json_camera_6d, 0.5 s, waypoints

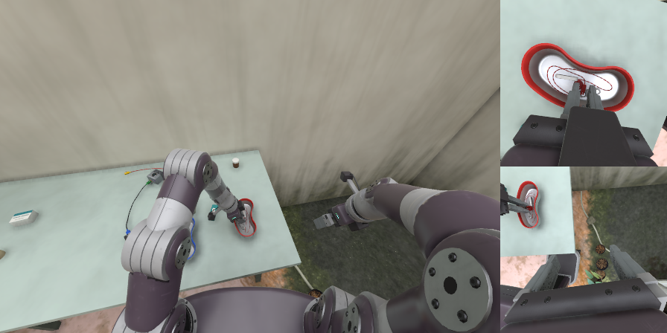R 258 163 556, -9 45 89, 95 -23 21, 94. L -40 238 819, 33 62 71, 24 68 -70, 18. Base. Camera 1577, 0 -73 -69
{"right": {"position": [0.258, 0.163, 0.556], "rotation": [-0.303, -0.861, 0.408, 0.949, -0.233, 0.212], "gripper": 0.094}, "left": {"position": [-0.040, 0.238, 0.819], "rotation": [0.915, -0.396, -0.074, 0.237, 0.677, -0.697], "gripper": 0.018}, "base": [0.000, 0.000, 0.000]}

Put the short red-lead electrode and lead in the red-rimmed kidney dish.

{"right": {"position": [0.258, 0.163, 0.556], "rotation": [-0.303, -0.861, 0.408, 0.949, -0.233, 0.211], "gripper": 0.094}, "left": {"position": [-0.037, 0.182, 0.771], "rotation": [0.919, -0.380, -0.103, 0.203, 0.682, -0.703], "gripper": 0.094}, "base": [0.000, 0.000, 0.000]}
